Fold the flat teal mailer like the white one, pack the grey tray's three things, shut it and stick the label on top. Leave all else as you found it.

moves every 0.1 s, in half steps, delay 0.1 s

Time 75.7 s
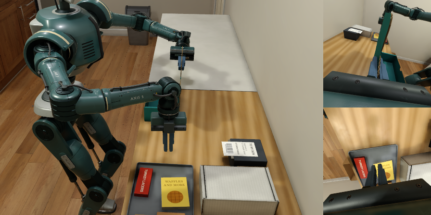C533 R507674460500599486600500503007e435618443 L521657579493526404400498507003e468639682

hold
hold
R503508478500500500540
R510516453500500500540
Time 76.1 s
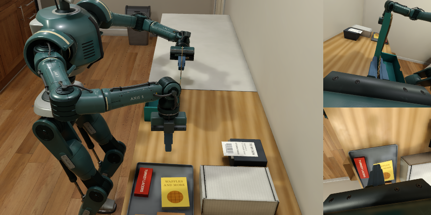C533 R507674460500599486600500503000e435618443 L521657579493526404400498507003e468639682

R513524430500500500540
R516528421500500500540
R516534419500500500540
R514536428499500498540
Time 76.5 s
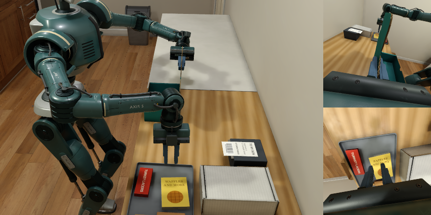C533 R509679448500599486600500503026e435619443 L521657579493526404400498507003e468639682

R512534446499500498540
R507530464497500499540
R505518482498500501540
R502506493500500500532
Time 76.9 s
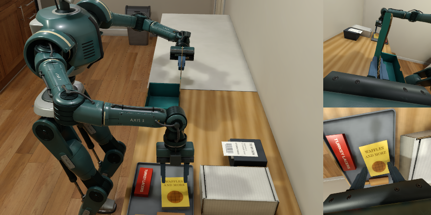C533 R512686435500599486600500503066e437622444 L521657579493526404400498507003e468639682

R500500500
hold
hold
R499514503
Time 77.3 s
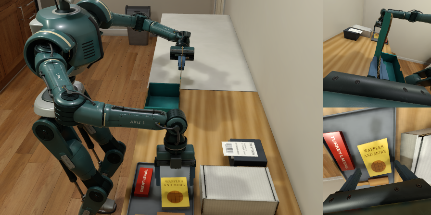C533 R512687435500599486600500503094e437622444 L521657579493526404400498507003e468639682

R497528505
R498532507
R497526505
R499516503
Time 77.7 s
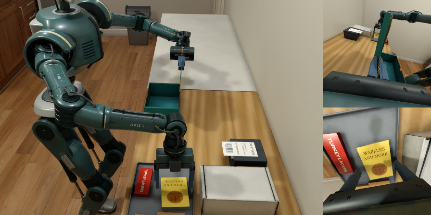C533 R512692436500599486600500503094e437625444 L521657579493526404400498507003e468639682

hold
hold
hold
R500510500
R500520500e501502502
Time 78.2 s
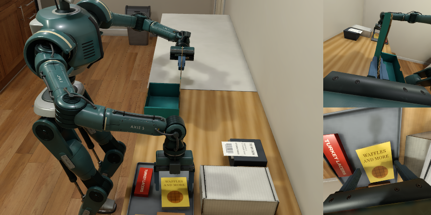C533 R511693436501599486600500503094e437625444 L521657579493526404400498507003e468639682

R500524500e505502503
R500520500
R500512500
hold
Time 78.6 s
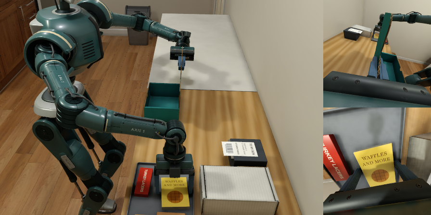C533 R512698436501599486600500503094e438626445 L521657579493526404400498507003e468639682

hold
R500502500497500499497
R500500500
R500500500500500500497
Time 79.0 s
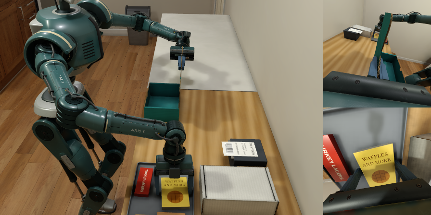C533 R511698436501599485600500503091e438626445 L521657579493526404400498507003e468639682

hold
R500500500500500500497
hold
R500500500500502500497
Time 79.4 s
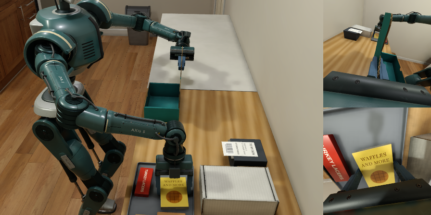C533 R511698436500599486600500503085e438626445 L521657579493526404400498507003e468639682

hold
R500500500500500500497
hold
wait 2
R500478500
